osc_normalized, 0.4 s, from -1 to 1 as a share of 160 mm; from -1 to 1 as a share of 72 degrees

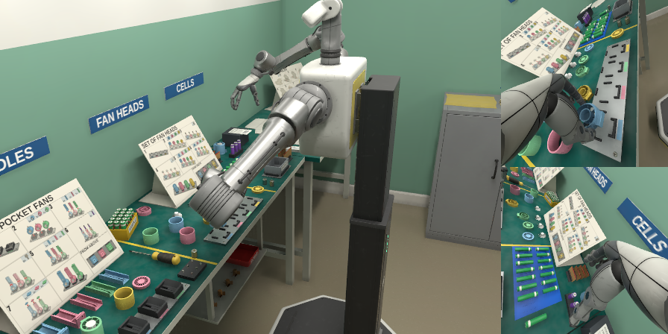R 571 -499 288, 0 0 -100, 71 71 0, 104, tips 9 -10 133, 25 112 135, 6 113 135, -11 113 131. L 400 200 64, 0 0 -100, -63 77 0, 31, tips 13 -18 134, 17 -81 136, 7 -48 68, -11 -46 60. Base. Camera -269 1404 863, 37 -84 -40, -92 -39 -4

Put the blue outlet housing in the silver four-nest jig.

[0.003, 0.000, -0.001, 0.000, 0.000, 0.000, -1.00, 0.000, 0.000, 0.000, 0.000, 0.000, 0.000, 0.000, 0.000, 0.000, 0.000, 0.000, 0.000, -0.043, 0.012, -0.063, 0.000, -0.002, -0.011, 0.70, 0.000, 0.000, 0.000, 0.000, 0.000, 0.000, 0.000, 0.000, 0.000, 0.000, 0.000, 0.000, 0.000, 0.000, 0.000]
